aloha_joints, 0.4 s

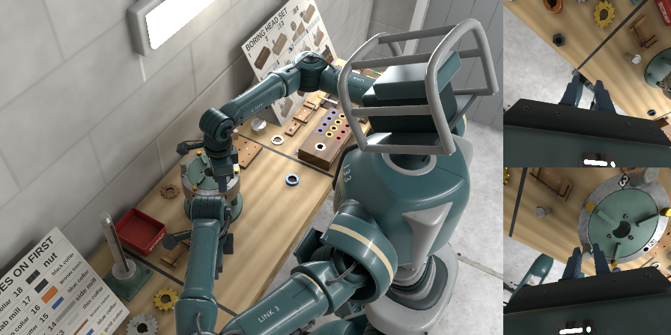R joints 89 6 -88 83 -91 92 -150, 446 47 177, 0 0 -100, 73 -68 0, 22. L joints 119 73 -115 136 -83 86 92, 313 270 199, 0 0 -100, 52 -85 0, 30. Torso joints 386. Base. Camera -70 725 1219, 35 -55 -76, -85 -53 0
[2.070, 1.278, -2.006, 2.369, -1.444, 1.502, 1.608, 0.27, 1.548, 0.100, -1.530, 1.448, -1.596, 1.610, -2.615, 0.20, 0.386, 0.000, 0.000, 0.000]

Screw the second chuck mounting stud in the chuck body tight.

[2.070, 1.277, -2.006, 2.369, -1.444, 1.502, 1.608, 0.27, 1.550, 0.100, -1.533, 1.449, -1.594, 1.608, -2.914, 0.00, 0.386, 0.000, 0.000, 0.000]
